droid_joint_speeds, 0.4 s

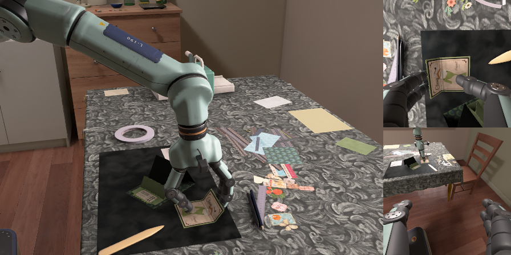R joints -23 18 -9 142 107 25 -75, 474 17 237, 38 66 -65, 86 -50 -1, 152, tips 0 -92 177, 15 90 178, -15 90 178. L joints 18 62 -57 62 21 65 2, 561 723 25, 1 9 -100, -12 -99 -9, 54, tips 0 31 172, 15 -44 178, -15 -47 175. Torso joints 482. Camera 1233 421 549, -84 35 -41, 39 92 -1

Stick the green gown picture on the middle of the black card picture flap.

[0.00, 0.00, 0.00, 0.00, 0.00, 0.00, 0.00, 0.00, 0.000, 0.000, 0.000, 0.000, 0.000, 0.000, 0.000, 0.000, 0.000, 0.12, 0.01, 0.07, -0.19, -0.10, 0.31, -0.09, 0.48, 0.000, 0.040, 0.008, 0.000, -0.021, 0.001, 0.000, -0.011, 0.005, 0.000]
